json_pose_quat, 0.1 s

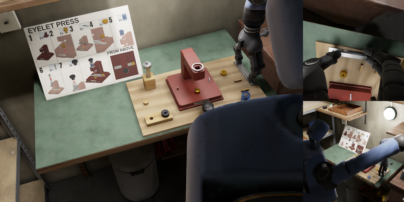R 744 -32 38, -1 0 -100, -88 -48 0, 69, tips 0 -47 176, 15 39 177, -15 49 178. Base. Camera -296 183 932, 68 13 -72, 9 -99 -9
{"arm": {"position": [0.744, -0.032, 0.038], "rotation": [0.001, 0.859, -0.512, -0.003], "gripper": 0.069, "thumb": [0.000, -0.047, 0.176], "index": [0.015, 0.039, 0.177], "middle": [-0.015, 0.049, 0.178]}, "base": [0.000, 0.000, 0.000]}

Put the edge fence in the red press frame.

{"arm": {"position": [0.744, -0.033, 0.036], "rotation": [0.000, 0.859, -0.512, -0.001], "gripper": 0.052, "thumb": [0.000, -0.031, 0.174], "index": [0.015, 0.032, 0.176], "middle": [-0.015, 0.034, 0.177]}}
